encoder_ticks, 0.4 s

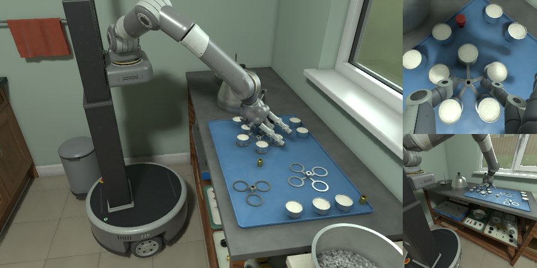R joints 78 60 36 86 -15 46 -9, 539 -431 847, 41 25 -87, 53 -85 0, 44, tips 0 -35 176, 30 125 157, 0 32 178, -30 125 157. Torso joints 780. Base. Camera -8 -1380 1508, 25 81 -54, 95 -30 -2
2939,2736,2463,3026,1874,2566,1942,44,0,-35,176,30,125,157,0,32,178,-30,125,157,780,0,0,2048

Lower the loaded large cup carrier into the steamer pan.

2933,2763,2454,3018,1876,2546,1939,28,0,-26,176,30,124,157,0,24,178,-30,124,157,780,0,0,2048
